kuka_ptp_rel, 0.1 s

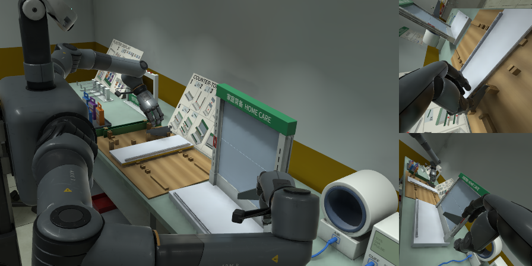R joints -49 83 38 94 -21 69 90, 416 -432 289, 28 41 -87, 48 73 50, 50, tips 17 13 124, 27 80 125, 6 80 125, -16 80 121. L joints 61 85 -80 63 150 -66 -119, 567 513 97, 34 2 -94, -8 100 -1, 16, tips 17 -31 124, 25 -63 125, 6 -63 124, -14 -63 121. Torso joints 666. Base. Camera -79 -957 764, 47 78 -41, 87 -50 5

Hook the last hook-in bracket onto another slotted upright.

R: GRIP(50.3)
L: PTP_REL {A1 -0.31, A2 -0.60, A3 0.14, A4 -0.73, A5 0.00, A6 -0.03, A7 -0.31}
L: GRIP(16.0)
